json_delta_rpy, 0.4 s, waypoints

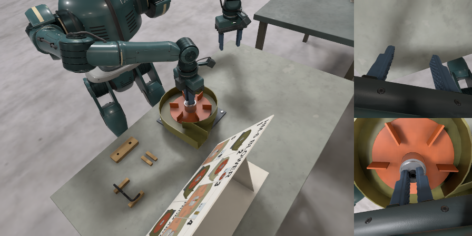R 443 88 105, -1 -1 -100, 100 1 -1, 12. L 356 363 166, 1 0 -100, -38 -92 -1, 60. Base. Camera 951 -252 728, -57 31 -76, 58 81 -10

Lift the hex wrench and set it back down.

{"right": {"position": {"x": 0.1, "y": -0.1, "z": -0.2}, "rotation": {"roll": 0.1, "pitch": -0.1, "yaw": 0.1}, "grip": 0.23}, "left": {"position": {"x": 0.4, "y": 0.3, "z": 0.1}, "rotation": {"roll": -0.6, "pitch": 0.2, "yaw": -0.3}}, "base": {"forward": -0.7, "left": -0.1, "turn_left": 0.0}}
